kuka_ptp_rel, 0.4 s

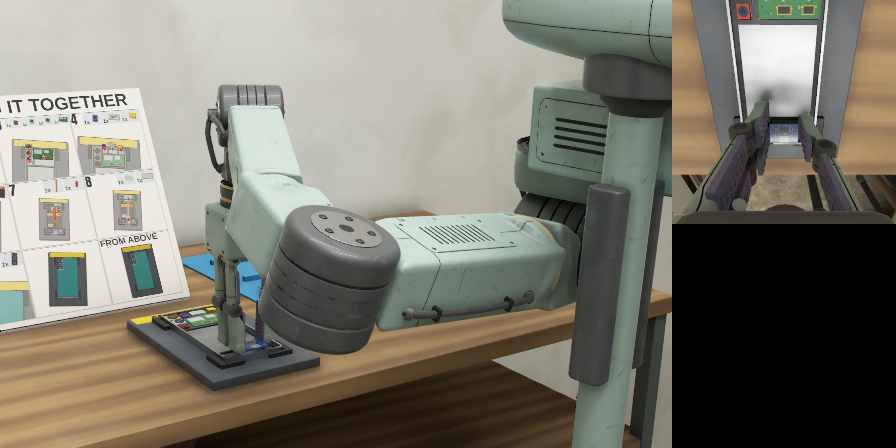R joints -95 95 73 130 75 100 154, 533 174 41, 0 0 -100, -19 -98 0, 28. Torso joints 617. Base. Camera -332 943 477, 67 -70 -26, -72 -69 3

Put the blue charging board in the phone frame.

PTP_REL {A1 0.40, A2 0.21, A3 0.59, A4 -0.02, A5 0.30, A6 0.15, A7 -0.28}
GRIP(24.7)
